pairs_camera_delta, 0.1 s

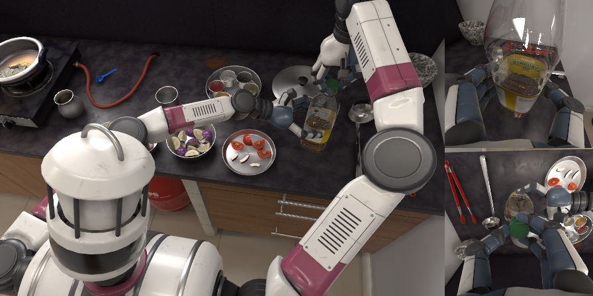R 274 -162 774, 8 51 85, -99 -7 13, 29, tips 0 -24 144, 23 5 146, 0 24 146, -23 4 145. L 276 -80 916, 96 18 20, -5 86 -51, 73, tips 0 47 145, 23 -42 146, 0 -44 146, -23 -44 146. Camera 878, -8 -51 -85

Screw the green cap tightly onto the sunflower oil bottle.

R: position x=+1 y=+1 z=+1 rotation rx=+2.2 ry=+14.4 rz=+23.9 grip=-15 thumb thumb_x=+0 thumb_y=+26 thumb_z=-11 index index_x=+0 index_y=-9 index_z=-5 middle middle_x=+0 middle_y=-19 middle_z=-6 ring ring_x=+0 ring_y=-9 ring_z=-5 | L: position x=+1 y=+0 z=+0 rotation rx=+0.0 ry=+0.0 rz=-0.1 grip=-15 thumb thumb_x=+0 thumb_y=-31 thumb_z=-6 index index_x=+0 index_y=+17 index_z=-3 middle middle_x=+0 middle_y=+17 middle_z=-2 ring ring_x=+0 ring_y=+18 ring_z=-3
